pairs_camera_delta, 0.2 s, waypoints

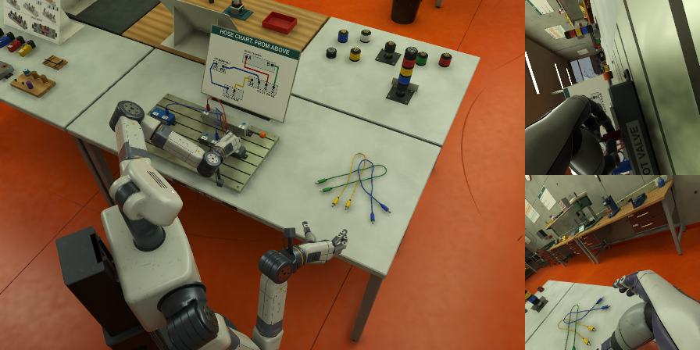R 184 161 1348, 24 -47 85, 96 22 -15, 96, tips 15 -12 123, 21 106 124, 4 106 125, -13 107 122, -28 104 102. L -142 -143 1818, -26 -42 87, -93 34 -12, 0, tips 14 -36 106, 19 -58 109, 7 -45 63, -10 -43 56, -22 -42 51. Base. Camera 1400, -4 -62 -78

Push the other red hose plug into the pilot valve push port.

R: position x=+0 y=+1 z=+0 | L: position x=+1 y=-2 z=-1 rotation rx=+0.0 ry=+0.1 rz=-0.2 grip=+1 thumb thumb_x=+0 thumb_y=+2 thumb_z=+0 index index_x=+0 index_y=-2 index_z=+0 middle middle_x=+0 middle_y=+1 middle_z=+0 ring ring_x=+0 ring_y=+0 ring_z=+0 little little_x=+1 little_y=+0 little_z=+0 | base forward=+0 left=+0 turn_left=+0.0
